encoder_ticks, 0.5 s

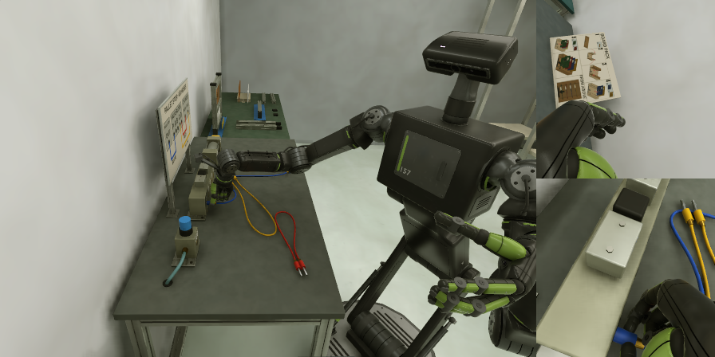R joints 37 40 -16 73 20 -101 127, 536 -491 876, 43 12 -89, -50 -79 -35, 1, tips 14 37 105, 18 60 108, 6 45 63, -10 43 56, -22 42 51. L joints 30 24 21 131 46 -77 103, 497 278 1261, 64 -76 13, -76 -60 25, 96, tips 15 12 123, 21 -106 124, 4 -106 125, -13 -107 122, -28 -104 102. Torso joints 452. Base. Camera 874 415 1540, -47 -73 -49, -85 52 4
2472,2498,1863,2882,2270,898,3496,1,14,37,105,18,60,108,6,45,63,-10,43,56,-22,42,51,2386,2321,2284,3536,2569,1166,3222,96,15,12,123,21,-106,124,4,-106,125,-13,-107,122,-28,-104,102,452,0,0,2048

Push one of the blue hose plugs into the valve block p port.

2449,2508,1876,2918,2276,890,3503,0,20,56,92,22,39,94,7,45,62,-10,43,55,-21,42,51,2385,2322,2286,3538,2570,1165,3222,96,15,12,123,21,-106,124,4,-106,125,-13,-107,122,-28,-104,102,452,0,0,2049
